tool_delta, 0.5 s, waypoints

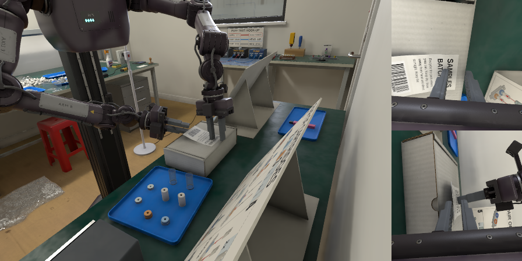R -56 341 687, 97 22 -13, 20 -97 -13, 14. L 49 350 634, 7 98 -21, 83 -17 -54, 28. Base. Camera 1232, -3 46 89, 100 6 0

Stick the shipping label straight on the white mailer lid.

R472509457500500500500 L496476478510500499501 B500500500
